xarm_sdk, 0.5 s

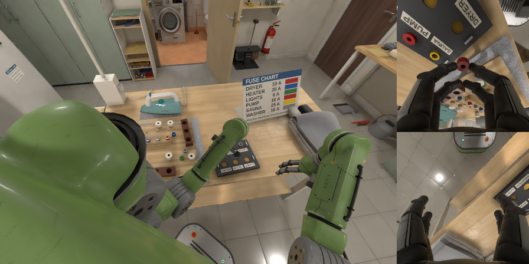R 511 -138 158, 0 0 -100, 0 100 0, 126, tips 18 -74 147, 18 74 147, -18 74 147, -18 -74 147. L 444 221 91, -1 30 -95, -100 -4 0, 18, tips 18 17 146, 18 -17 147, -18 -8 143, -18 7 143. Base. Head 37 53. Camera 92 45 768, 48 37 -80, 60 -80 0
right.set_servo_cartesian([510.9, -137.5, 158.1, -179.9, -0.1, -180.0])
right.set_gripper_position(850)
right.move_thumb(18.4, -73.8, 146.7)
right.move_index(18.4, 73.6, 146.7)
right.move_middle(-18.4, 73.6, 146.7)
right.move_ring(-18.4, -73.6, 146.7)
left.set_servo_cartesian([443.5, 221.4, 91.3, -179.8, 17.6, -87.5])
left.set_gripper_position(125)
left.move_thumb(18.5, 17.1, 146.4)
left.move_index(18.4, -17.4, 146.7)
left.move_middle(-18.4, -8.4, 143.4)
left.move_ring(-18.4, 7.5, 143.0)
base.move(0.0, 0.0, 0.0)
head.move(37.1, 52.7)

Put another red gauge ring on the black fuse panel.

right.set_servo_cartesian([511.1, -137.9, 158.0, -180.0, -0.1, -180.0])
left.set_servo_cartesian([459.0, 170.1, 43.2, -179.8, 17.1, -85.3])
left.set_gripper_position(21)
left.move_thumb(18.5, 6.0, 142.4)
left.move_index(19.4, -2.4, 140.5)
left.move_middle(-18.4, -3.7, 141.1)
left.move_ring(-18.4, 2.9, 141.0)
base.move(0.0, -0.1, 0.0)
